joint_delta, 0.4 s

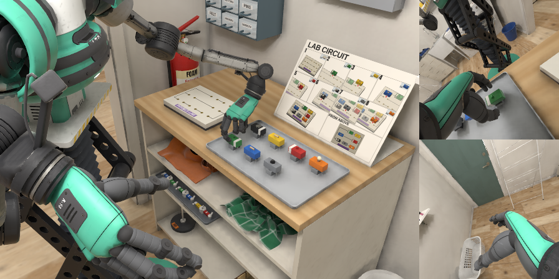R joints -8 17 57 140 48 -91 69, 347 -446 424, 71 49 -51, 43 -87 -23, 96, tips 15 -12 123, 21 106 124, 4 106 125, -13 107 122, -28 104 102. L joints 30 35 -31 60 71 -103 -132, 385 316 59, 0 0 -100, 72 69 0, 53, tips 15 -13 125, 24 -81 126, 6 -80 125, -10 -40 66, -22 -39 59. Torso joints 406. Base. Camera 434 -776 766, -10 83 -56, 99 11 -2

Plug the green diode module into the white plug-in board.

R500500501501500500500500 L496490495478493518484493t500496500i500504500m500503499r500500499l501500500 B500500500
